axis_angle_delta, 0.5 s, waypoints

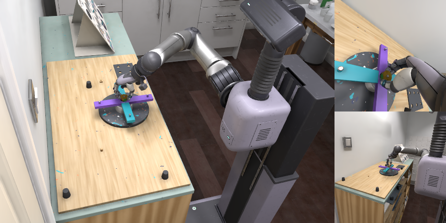R 422 -288 84, -1 2 -100, 85 -52 -2, 22, tips 13 23 104, 20 57 105, 4 58 105, -8 36 47. Base. Camera 620 656 898, -28 -69 -67, -95 30 9

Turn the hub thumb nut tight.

position: 0.1 -0.1 0.0; rotation: -0.02 0.00 -1.00 71.0; gripper: 0.7; thumb: 0.2 1.2 -0.3; index: -0.1 -0.6 -0.1; middle: 0.0 -0.7 -0.2; ring: 0.0 -0.1 0.0
base: 0.0 0.0 0.0
